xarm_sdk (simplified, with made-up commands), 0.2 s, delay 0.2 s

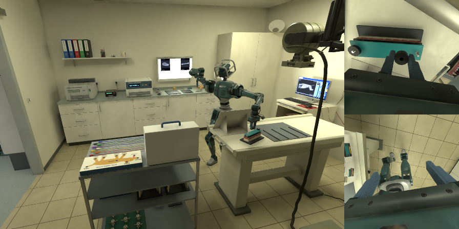R 319 -149 429, 0 0 -100, 0 -100 0, 110. L 411 638 147, -1 1 -100, 97 -24 -1, 31. Base. Camera 2025 1414 876, -58 -74 -34, -78 62 -1
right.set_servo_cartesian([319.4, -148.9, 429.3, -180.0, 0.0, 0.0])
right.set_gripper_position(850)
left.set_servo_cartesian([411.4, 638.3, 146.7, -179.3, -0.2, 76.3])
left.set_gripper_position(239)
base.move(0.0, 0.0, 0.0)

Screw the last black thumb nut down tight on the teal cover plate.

right.set_servo_cartesian([319.3, -148.9, 429.3, -180.0, 0.0, 0.0])
left.set_servo_cartesian([436.6, 637.6, 145.6, -179.6, -0.8, 102.4])
left.set_gripper_position(176)
base.move(-0.2, 0.1, 0.0)
